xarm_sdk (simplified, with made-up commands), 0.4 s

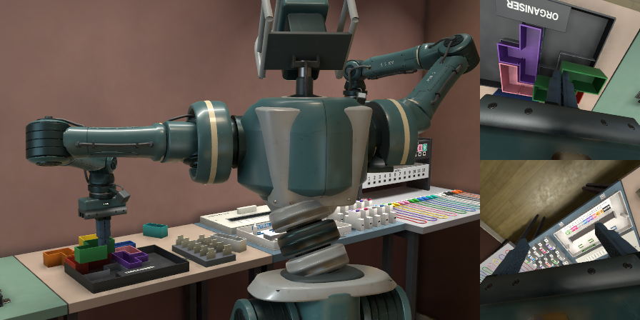R 385 -288 317, 0 0 -100, 0 100 0, 110. L 292 438 88, 0 0 -100, -38 92 1, 1. Base. Camera -1175 444 516, 96 -24 -15, -24 -97 0
right.set_servo_cartesian([384.8, -287.6, 316.7, 180.0, 0.0, 180.0])
right.set_gripper_position(850)
left.set_servo_cartesian([292.3, 437.8, 87.6, 179.6, -0.1, -157.6])
left.set_gripper_position(8)
base.move(0.0, 0.0, 0.0)

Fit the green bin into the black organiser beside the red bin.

right.set_servo_cartesian([385.0, -287.6, 316.6, 180.0, 0.0, 180.0])
left.set_servo_cartesian([290.2, 437.0, 81.5, 179.5, -0.1, -157.1])
left.set_gripper_position(0)
